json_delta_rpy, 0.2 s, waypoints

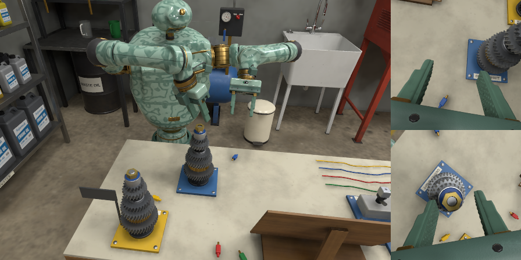R 556 45 1082, 0 35 -94, 81 55 20, 48. L 498 214 1044, 59 -25 -77, -39 -92 -1, 58. Base. Camera 1275 -117 1534, -81 16 -57, 19 98 1

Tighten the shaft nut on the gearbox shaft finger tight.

{"right": {"position": {"x": -0.8, "y": 0.8, "z": 1.8}, "rotation": {"roll": -8.9, "pitch": -2.5, "yaw": 10.3}}, "left": {"position": {"x": 0.0, "y": -0.1, "z": 0.0}}}
